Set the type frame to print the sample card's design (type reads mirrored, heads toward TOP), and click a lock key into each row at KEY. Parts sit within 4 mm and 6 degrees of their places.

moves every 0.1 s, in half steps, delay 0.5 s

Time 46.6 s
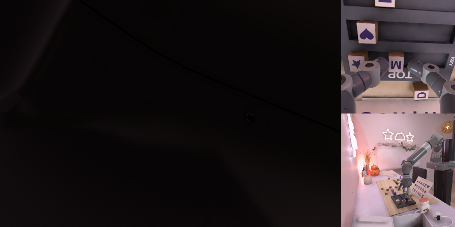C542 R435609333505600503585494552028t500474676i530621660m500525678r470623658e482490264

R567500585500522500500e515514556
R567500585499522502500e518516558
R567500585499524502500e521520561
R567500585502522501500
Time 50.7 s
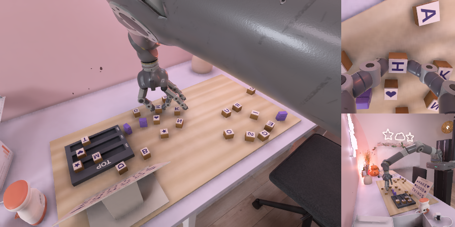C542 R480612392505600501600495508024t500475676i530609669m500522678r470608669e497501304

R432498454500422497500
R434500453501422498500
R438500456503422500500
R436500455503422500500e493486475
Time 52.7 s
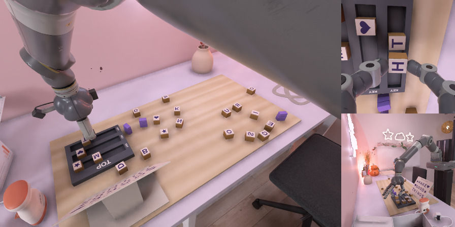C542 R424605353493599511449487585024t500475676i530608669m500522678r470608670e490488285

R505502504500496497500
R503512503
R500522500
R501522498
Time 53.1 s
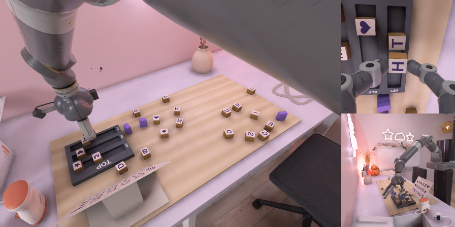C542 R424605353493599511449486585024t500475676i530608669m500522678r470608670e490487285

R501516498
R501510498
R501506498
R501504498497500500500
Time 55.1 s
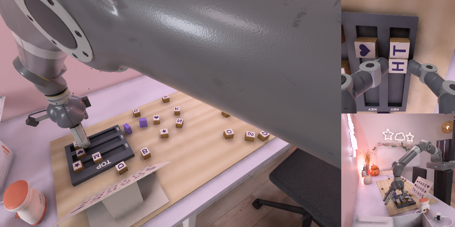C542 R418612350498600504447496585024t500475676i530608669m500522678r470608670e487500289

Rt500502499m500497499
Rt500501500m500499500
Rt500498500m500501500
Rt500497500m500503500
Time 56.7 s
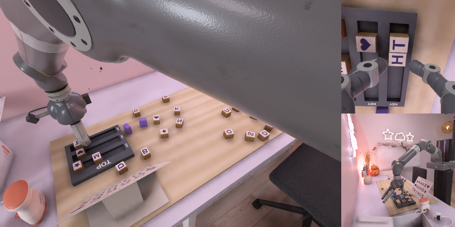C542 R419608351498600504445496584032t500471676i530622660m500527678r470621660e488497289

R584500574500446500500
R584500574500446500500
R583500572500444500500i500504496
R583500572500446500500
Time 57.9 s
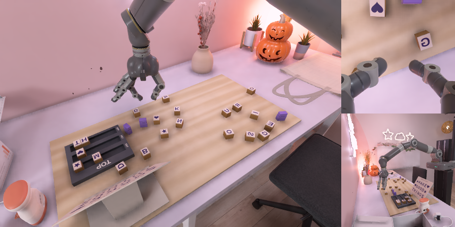C542 R471602398496600500401496489032t500471676i530622659m500527678r470624657e521492322

R502500501
R500498500500500500500
R500500500
hold
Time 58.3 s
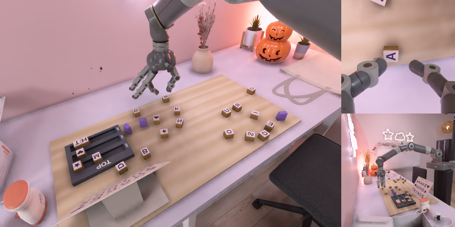C542 R486605411495600498406495466032t500471676i530622659m500527678r470624657e529500330

hold
R501514496500498500500
R504530493500496500500
R505536494
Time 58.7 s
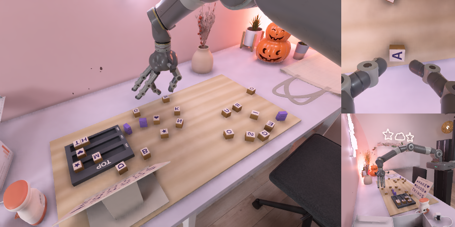C542 R487606412496600498406496465032t500471676i530622659m500527678r470624657e530501330

R503530500
R500520500
R500510500
R501504498
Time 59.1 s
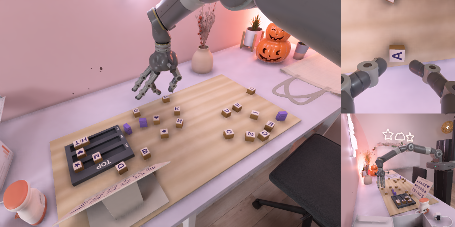C542 R487607412496600498407496465032t500471676i530622659m500527678r470624657e530501330

hold
R500500500
Rt500504500i500503497m500495500
Rt500505500m500494500
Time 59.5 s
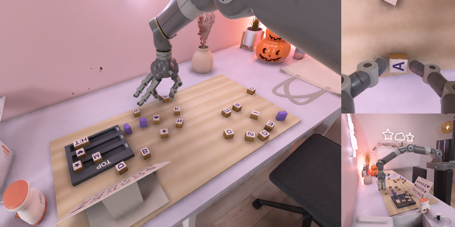C542 R487614411496600498407496464032t500471676i530622659m500527678r470624657e530505331

Rt500505500m500494500
Rt500502500i500503497m500499500
Rt500502499i500502498m500495498r500498502
Rt500503499i500499501m500493498r500494505
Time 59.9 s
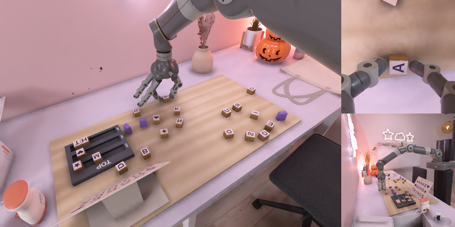C542 R487614411496600498407496464032t500471676i530622659m500527678r470624657e530505331

Rt500504499i500497502r500493506
Ri500497502r500492506
Ri500497502m500494498r500492506
Ri500494505r500492506
Ri500493505r500493505
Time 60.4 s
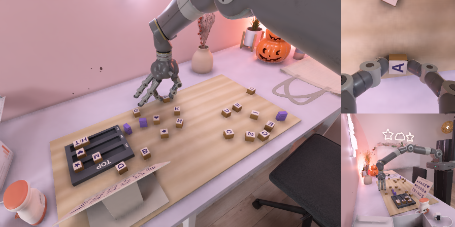C542 R487614411496600498407496464025t500474676i530621661m500523679r470624657e530505331

R500494500i500496503e494494495
R500468500i500500499
R494440492502502501500i500499500
R478432465502514501500
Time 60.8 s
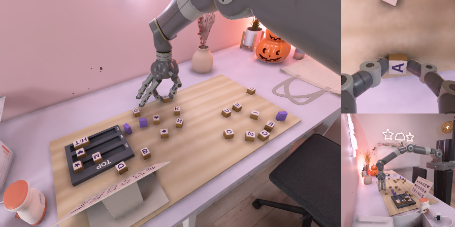C542 R487614411496600498407496464024t500475676i530616664m500522678r470614666e530505331

R457442433499528502500i500496502r500499500
R443464413499540502500
R440484405499548502500
R440496402497552503500
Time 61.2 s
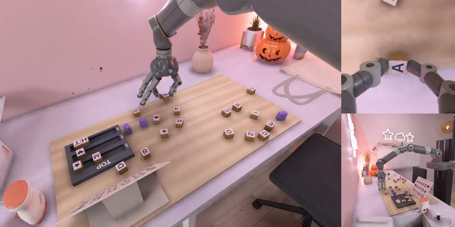C542 R487610411496600499407496464024t500475676i530611667m500522678r470608669e529503330

R438498404497556503500
R438500404500558503500
R438500404500560503500
R438498404500560503500
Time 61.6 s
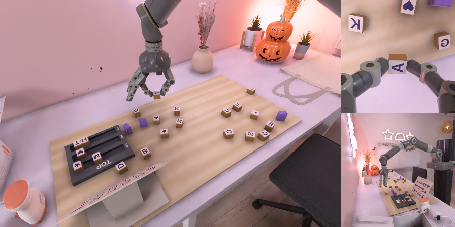C542 R478599396494600500401494487024t500475676i530607669m500522678r470607670e526485322

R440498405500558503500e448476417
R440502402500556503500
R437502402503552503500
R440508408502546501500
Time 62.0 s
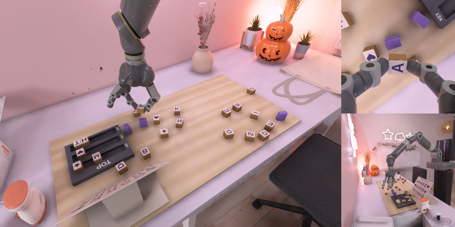C542 R464599374492600503405492530024t500475676i530607669m500522678r470607669e517474308

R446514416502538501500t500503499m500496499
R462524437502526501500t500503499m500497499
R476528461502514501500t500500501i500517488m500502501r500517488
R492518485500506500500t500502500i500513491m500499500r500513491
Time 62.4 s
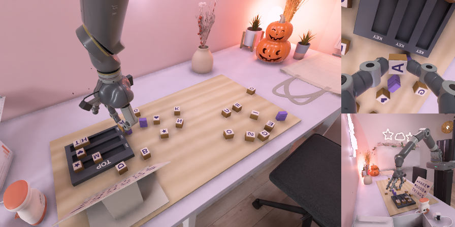C542 R451599353492599507427489568024t500475676i530607669m500522678r470607669e506468290

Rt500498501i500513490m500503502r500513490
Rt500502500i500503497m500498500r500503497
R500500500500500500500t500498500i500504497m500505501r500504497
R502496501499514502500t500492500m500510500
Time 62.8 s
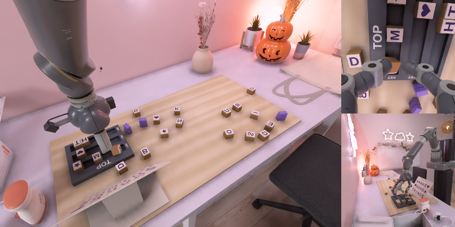C542 R441603337493599511447487584013t500479675i530608669m500515676r470608669e497469275

R506490502496534505500
R510490504495554506500
R512494505495570509500
R512498505495578512500
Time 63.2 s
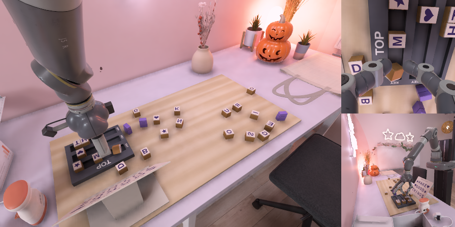C542 R441604336493599511448487585014t500479676i530622659m500516677r470622659e496470274

R512498505497580513500
R513498503498580511500
R511498502501580511500
R509500502504580511500
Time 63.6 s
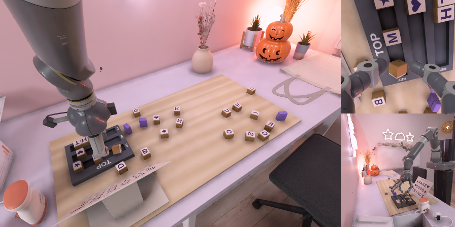C542 R442603336493599510478488597032t500471676i530625657m500526678r470625657e495470272

R509500502505580510500
R510500504506578511500
R510500504508574509500
R509498502508560507500e473536442
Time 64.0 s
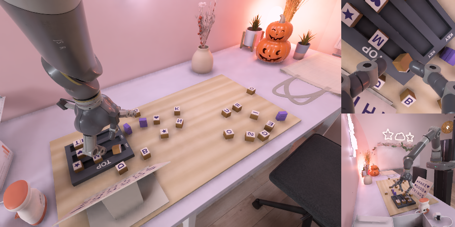C542 R445602337491599513539492592033t500471676i530625657m500527678r470625657e493470267

R507500501506544502500
R506500502504526501500
R503500503
hold
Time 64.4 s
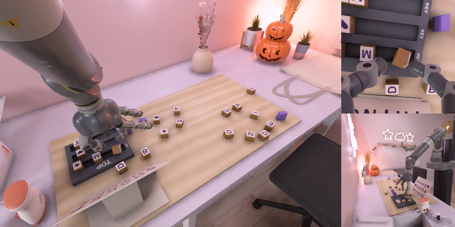C542 R447602338493597521585495552033t500471676i530625657m500527678r470625657e489474256

hold
hold
hold
R502502501
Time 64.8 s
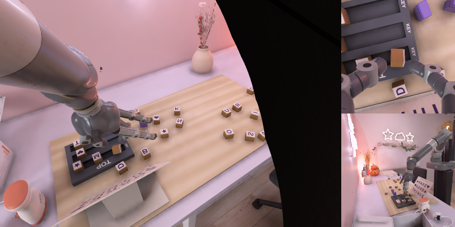C542 R448602339497596526597496525033t500471676i530625657m500527678r470625657e484480246

hold
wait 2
R500518500496500502500
R500538500493500502500
R500540503
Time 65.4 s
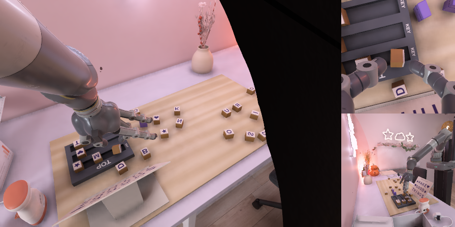C542 R448602339497596526596496526033t500471676i530625657m500527678r470625657e484481246

R500530500
R500520497499500502500
R500512500
hold
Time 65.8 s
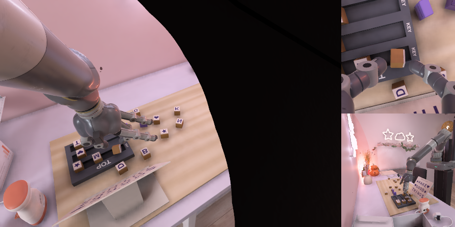C542 R448605339497597524597497526033t500471676i530625657m500527678r470625657e484481247

hold
Rt500504500m500497500
Rm500491500
Rt500504500m500496500
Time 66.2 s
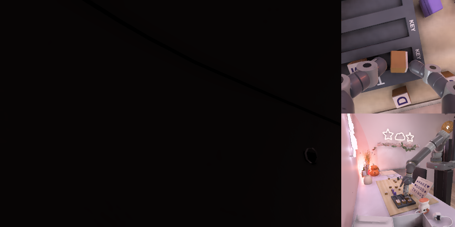C542 R448611339496597523597497526033t500471676i530625657m500527678r470625657e483484251

Rt500504500m500496500
Rt500501500m500499500
Rt500502499i500497503m500494498r500497502
Ri500494505r500494505
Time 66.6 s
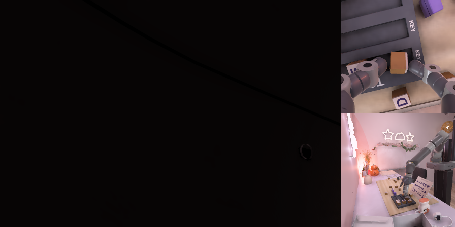C542 R448612339496597523597498526030t500472676i530625657m500525678r470625657e482485251

Rt500503499i500493506m500494498r500493506
Ri500494505m500495499r500492506
Ri500494505r500492506
Rr500493505
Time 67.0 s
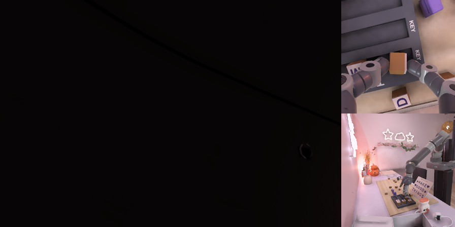C542 R448612339496597523597498526024t500475676i530625657m500522678r470625657e482484251

Ri500498501r500493504
R500496500
R500492500
R500486500
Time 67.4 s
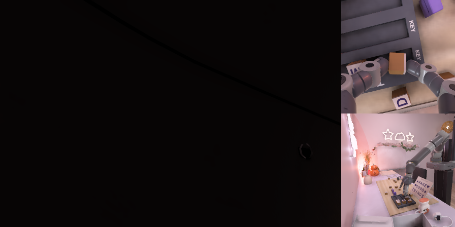C542 R448612339496597523597498526023t500475676i530617663m500521678r470616664e482484251

R500478500
R500470500
R501468498
R500472500
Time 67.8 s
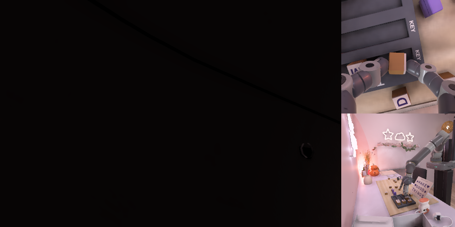C542 R448611339496597523597498526023t500475676i530610669m500521678r470607669e483484251

R500480500
R500490500
hold
hold
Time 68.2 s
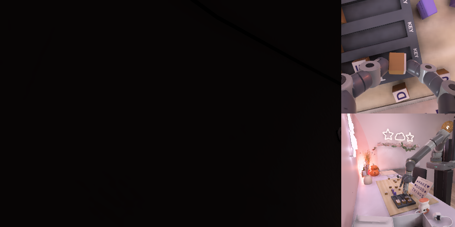C542 R448606339496597523597498526023t500475676i530609670m500520678r470607669e484482250

R525490498496500499500
R555482495489502498500
R586484493480506496500
R603492492471508493500
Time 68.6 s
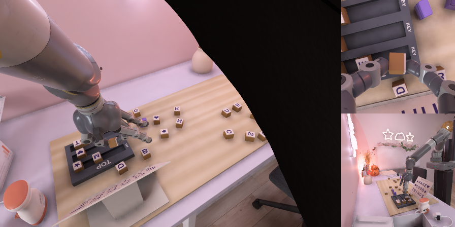C542 R448602339496597523597498526023t500475676i530609670m500521678r470607669e485479249

R607496493466508494500
R609498494463510494500
R612500494460510494500
R611502491460510494500
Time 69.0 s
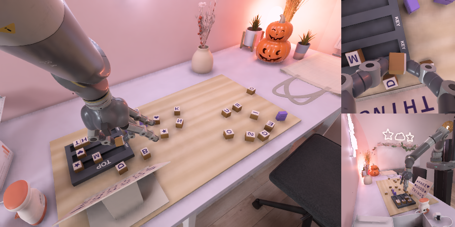C542 R456600338498598517597498525023t500475676i530609670m500520678r470607669e487475251

R610506493461510496500
R610512493464508495500
R599528493469508496500
R582544495476506497500
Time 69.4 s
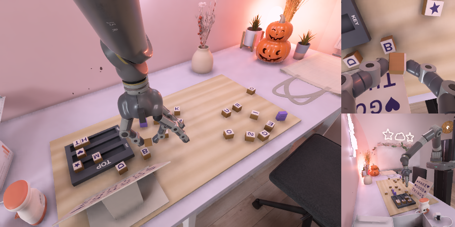C542 R480599336502600493598499519023t500475676i530609670m500520678r470607669e494468264

R549550495
R520548499
R504536498498500499500
R500524500
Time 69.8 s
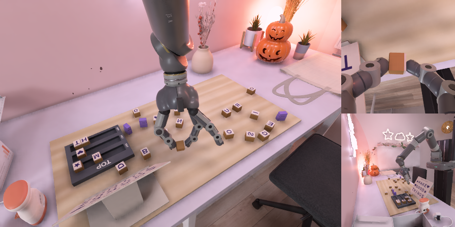C542 R504601334504594466599500512023t500475676i530609670m500520678r470607669e501469282

R500514500
R500508500
R500504500
hold
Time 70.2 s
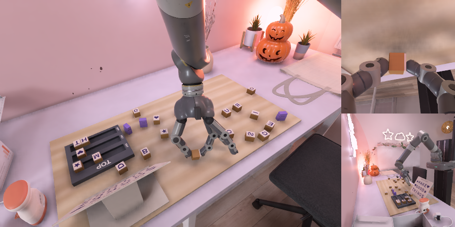C542 R513612333504591459599500510023t500475676i530609670m500520678r470607669e502476294

hold
Ri500505496m500496499
Rt500501500i500502499m500499500
Rt500499500i500501500m500501500
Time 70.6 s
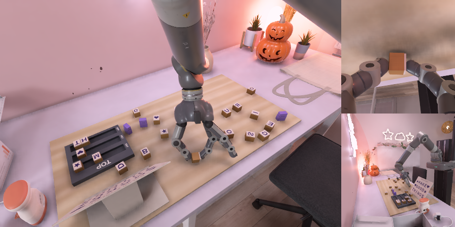C542 R513614333505591458599500510022t500475676i530609670m500520678r470607669e501479295

Rt500498500m500502500
Rt500496500m500503500
Rm500503500
Rt500498500i500505496m500504500r500505497
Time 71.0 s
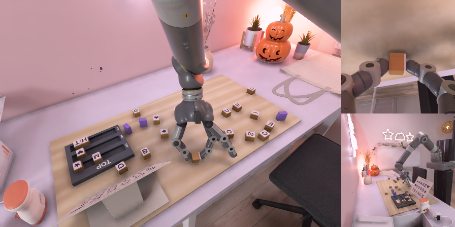C542 R513614333505591458599500510023t500475676i530608670m500520678r470607669e501479295

Ri500508494r500510493
R500496500i500506495r500511493
R500474500500508500500i500513490m500501500r500509493e502488491
R502454501496520499500r500507494
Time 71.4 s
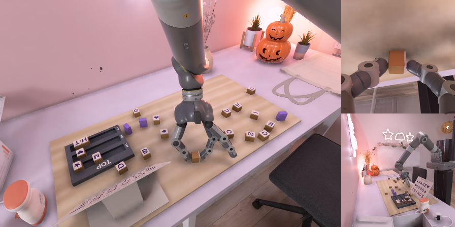C542 R513615333505591458599500510028t500472676i530608670m500523678r470607669e501479295

R504460501489546498500i500509493r500505496
R509478502480570499500t500501500i500507494m500498500r500504497
R510488504477582502500m500499500
R510490501478586504500
